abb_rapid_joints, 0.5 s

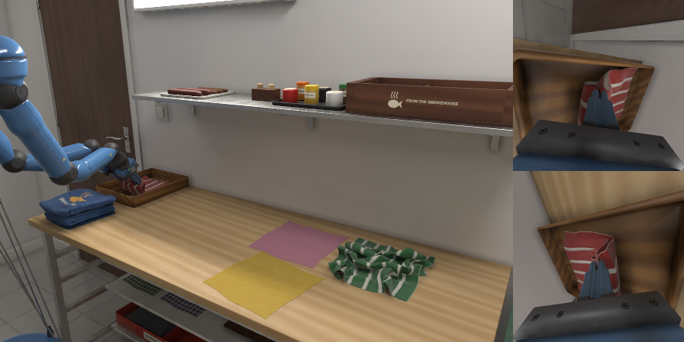R joints -19 24 73 -12 -62 -66, 683 -53 85, 59 1 -81, -81 5 -59, 3. L joints -15 23 73 -10 -61 -77, 689 88 82, 59 0 -81, 81 -6 59, 3. Torso joints 742. Base. Camera -593 -1555 724, 80 52 -30, 54 -84 -2
T_ROB_R: MoveAbsJ [-18.9,23.5,72.7,-11.9,-62.1,-66.2], vmax, fine, tool0;
T_ROB_R: g_MoveTo 2.8;
T_ROB_L: MoveAbsJ [-15.0,22.7,73.5,-9.9,-61.3,-76.6], vmax, fine, tool0;
T_ROB_L: g_MoveTo 3.4;
Set_torso [742.2];
Set_base [0.0,0.0,0.0];

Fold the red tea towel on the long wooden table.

T_ROB_R: MoveAbsJ [-19.7,21.8,71.2,-10.4,-65.8,-65.3], vmax, fine, tool0;
T_ROB_R: g_MoveTo 2.2;
T_ROB_L: MoveAbsJ [-15.2,20.8,72.4,-8.2,-65.3,-76.1], vmax, fine, tool0;
T_ROB_L: g_MoveTo 0.0;
Set_base [0.0,-0.1,0.0];
